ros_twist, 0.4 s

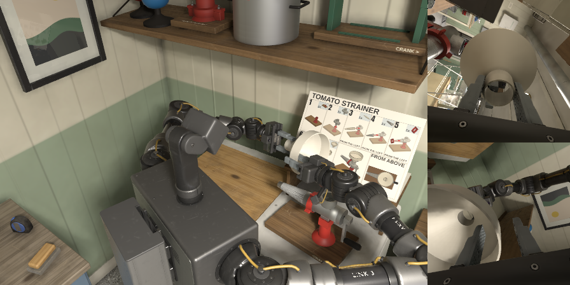R 466 53 345, 2 99 -14, -98 5 21, 44. L 540 146 317, 3 -99 13, 21 13 97, 43. Base. Camera -235 -622 1076, 42 71 -56, 84 -54 -6

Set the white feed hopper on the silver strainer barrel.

right_twist: {linear: {x: 0.001, y: 0.000, z: 0.000}, angular: {x: 0.00, y: 0.00, z: 0.00}}
right_gripper: {position: 0.000}
left_twist: {linear: {x: 0.000, y: 0.000, z: 0.000}, angular: {x: 0.00, y: 0.00, z: 0.00}}
left_gripper: {position: 0.033}
cmd_vel: {linear: {x: 0.000, y: 0.000}, angular: {z: 0.000}}
